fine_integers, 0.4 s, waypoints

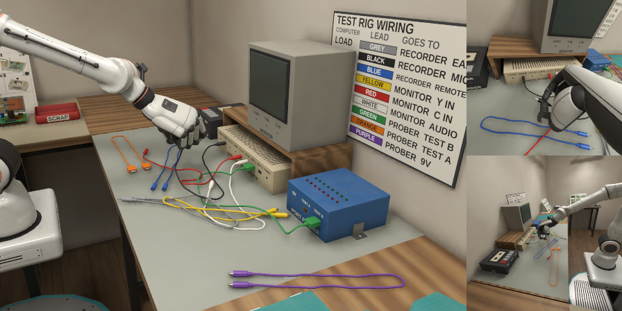R 567 -40 72, 23 33 -92, 81 -59 0, 0, tips 23 53 154, 27 78 157, 9 64 89, -15 61 79, -31 60 72. Base. Camera 223 -1093 519, 39 83 -40, 90 -43 0
56665,-4017,7169,-25880,-13134,-5395,0,2316,5306,15433,2652,7765,15666,943,6416,8852,-1458,6087,7918,-3118,5981,7213,0,0,0

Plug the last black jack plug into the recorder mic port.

57608,569,7270,-26778,-11484,-5765,0,2821,7699,14024,3105,5456,14137,944,6397,8855,-1449,6083,7883,-3045,5898,7208,-2,3,1
